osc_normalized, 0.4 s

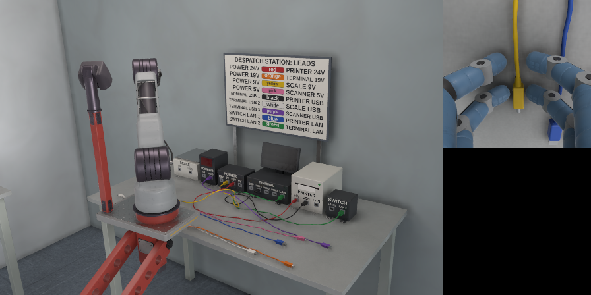R 614 306 814, 0 0 -100, -99 12 0, 18, tips 18 -17 146, 18 16 146, -18 16 146, -18 -16 146. Base. Camera -838 -1025 1661, 80 52 -31, 54 -84 -4

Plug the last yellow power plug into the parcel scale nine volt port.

[0.002, 0.004, -0.005, 0.000, 0.000, 0.000, 0.86, 0.001, 0.042, 0.001, 0.000, -0.037, 0.002, 0.000, -0.043, 0.000, 0.000, 0.051, -0.002, 0.000, 0.000, 0.000]
